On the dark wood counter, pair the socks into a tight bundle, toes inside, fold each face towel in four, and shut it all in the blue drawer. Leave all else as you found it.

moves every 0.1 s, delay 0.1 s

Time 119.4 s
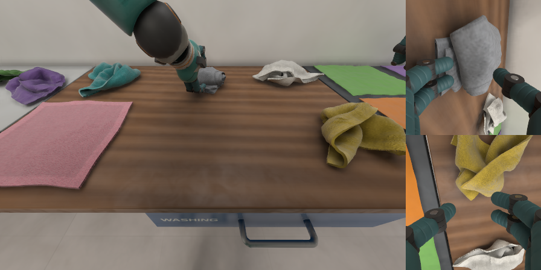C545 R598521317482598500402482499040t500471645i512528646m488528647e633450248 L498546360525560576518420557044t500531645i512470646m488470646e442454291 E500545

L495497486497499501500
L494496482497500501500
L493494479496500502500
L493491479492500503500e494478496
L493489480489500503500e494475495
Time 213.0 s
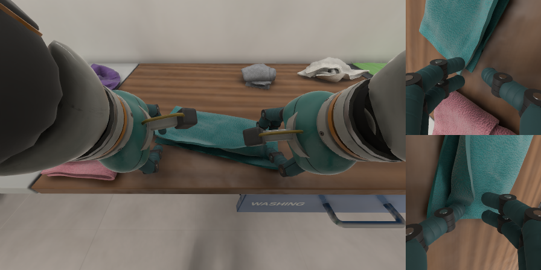C545 R531548295500581559486442580018t500482646i512517647m488517647e605495267 L477549294500581559513558420018t500518645i512483647m488483647e416468287 E500545

R508490499489500500500 L503488500490500500500
R510486500490500500500t500499500 L503485500490500500500
R511484500491500500500t500502499 L503483500490500500500e497476499
R511485500492500500500 L502483500491500500500
R510486500493500500500 L502485500493500500500
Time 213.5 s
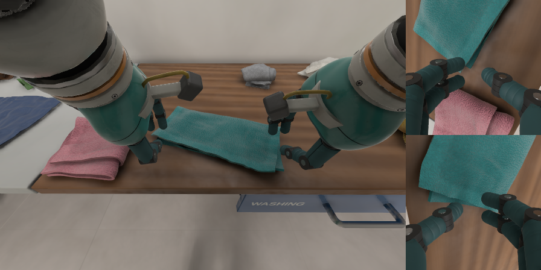C545 R535543293500590543486457589020t500480646i512517647m488517647e610487268 L479543294500590543513543411018t500518645i512483647m488483647e414458287 E500545

R509488500494500500500 L501488501494500500500
R506492500496500500500 L502491501496500500500
R504494501497500500500 L501494500498500500500
L501497500499500500500
R501499500
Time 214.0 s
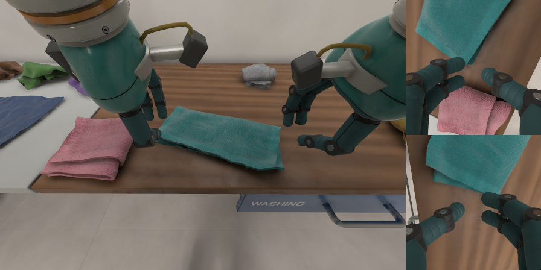C545 R540537293500594534486466593018t500481645i512517647m488517647e614480267 L480537294500594535514534407018t500518645i512483647m488483647e412452286 E500545

L500500500
hold
Lt500505500i500496500m500496500
R504498501500499500500 L502499501499498500500t500507500i500494500m500493500
R509496502499497499500 L505498502498496499500i500494500
R515493503498494498500 L509496503497494499500
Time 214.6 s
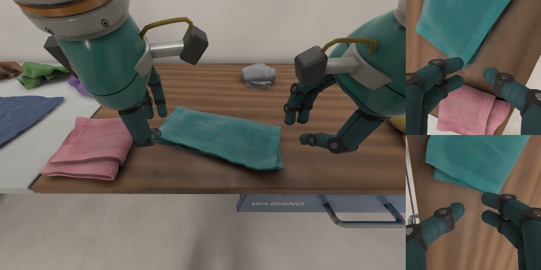C545 R540536293500594534486467593018t500481645i512517647m488517647e615479266 L480536294500594534515534407024t500521645i512480647m488480647e413452286 E500545

R520491504498491498500e517477487 L512495504497491498500
R525489505497489498500 L515494506496489497500
R528487505496487497500 L517494506494487497500
R529486506496486496500 L519495506494486497500
R529487507497487496500 L520496506495487497500
